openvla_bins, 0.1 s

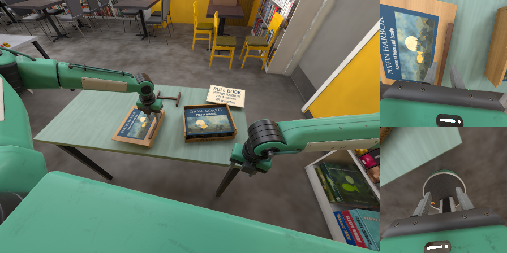R 188 158 505, 1 62 78, 92 31 -25, 59. L -191 -42 722, 0 62 78, 98 15 -12, 31. Base. Camera 641, 0 -62 -78

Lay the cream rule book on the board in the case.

128 128 128 128 128 128 136 128 131 131 128 128 128 72 128 128 128
